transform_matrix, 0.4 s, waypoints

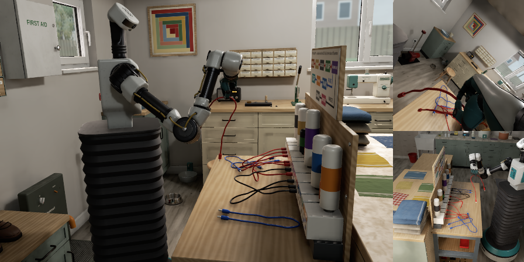R 437 -166 407, 10 26 -96, 9 96 27, 0, tips 17 37 106, 19 51 108, 7 45 62, -10 43 56, -22 41 51. Base. Camera 40 -1559 593, 18 96 -22, 98 -19 -4
matrix: -0.991 0.090 0.103 0.437 0.114 0.959 0.259 -0.166 -0.076 0.268 -0.960 0.407; gripper: 0.000; thumb: 0.017 0.037 0.106; index: 0.019 0.051 0.108; middle: 0.007 0.045 0.062; ring: -0.010 0.043 0.056; little: -0.022 0.041 0.051
base: 0.000 0.000 0.000

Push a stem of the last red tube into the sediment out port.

matrix: -0.991 0.090 0.101 0.439 0.113 0.962 0.248 -0.151 -0.075 0.257 -0.963 0.409; thumb: 0.022 0.064 0.086; index: 0.026 0.025 0.084; middle: 0.007 0.045 0.063; ring: -0.011 0.042 0.056; little: -0.021 0.041 0.052
base: 0.015 0.087 -0.051
